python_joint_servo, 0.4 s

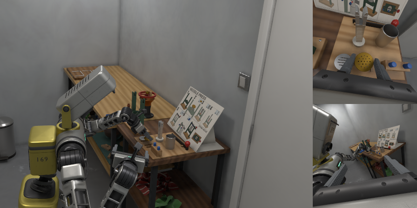R joints 7 50 48 124 -40 85 -17, 275 -269 1110, 25 97 -7, 95 -26 -15, 110. L joints 26 50 -13 124 -143 91 37, 493 314 882, 68 7 -73, 10 -100 0, 54. Torso joints 295. Base. Camera 42 -1432 1746, 25 91 -34, 97 -24 7
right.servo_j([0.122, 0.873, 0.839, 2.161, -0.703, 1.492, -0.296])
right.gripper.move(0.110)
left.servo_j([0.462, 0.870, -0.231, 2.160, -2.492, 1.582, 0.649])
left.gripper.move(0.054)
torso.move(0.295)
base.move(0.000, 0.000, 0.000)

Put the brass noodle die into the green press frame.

left.servo_j([-0.072, 0.978, 0.356, 2.290, -2.429, 1.294, 0.534])
left.gripper.move(0.044)
